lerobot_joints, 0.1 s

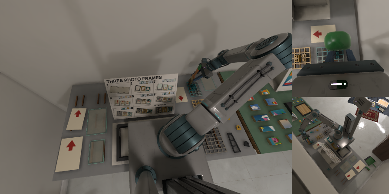R joints 61 58 28 91 1 54 -133, 487 -262 90, 5 51 -86, 100 0 6, 35. Torso joints 614. Base. Head -6 62. Camera -11 144 796, 47 -5 -88, -10 -99 0
{"j1.pos": 61.5, "j2.pos": 58.1, "j3.pos": 28.4, "j4.pos": 91.2, "j5.pos": 1.2, "j6.pos": 53.5, "j7.pos": -133.2, "grip.pos": 31, "t1.pos": 614.0, "forward.pos": 0.0, "left.pos": 0.0, "turn_left.pos": 0.0, "pan.pos": -5.9, "tilt.pos": 62.1}

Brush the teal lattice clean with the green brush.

{"j1.pos": 67.1, "j2.pos": 54.7, "j3.pos": 28.7, "j4.pos": 99.7, "j5.pos": 0.6, "j6.pos": 50.4, "j7.pos": -136.6, "grip.pos": 22, "t1.pos": 614.1, "forward.pos": 0.0, "left.pos": 0.0, "turn_left.pos": 0.0, "pan.pos": -6.0, "tilt.pos": 62.1}
